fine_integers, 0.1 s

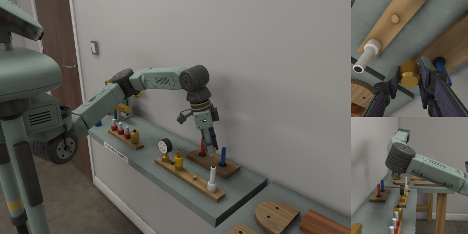R 597 -347 123, 16 -21 -96, 79 62 0, 26. Camera -35 -783 542, 67 64 -37, 69 -72 1
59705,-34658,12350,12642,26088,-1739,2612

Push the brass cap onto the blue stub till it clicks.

61270,-34588,12750,10412,26975,-1442,25
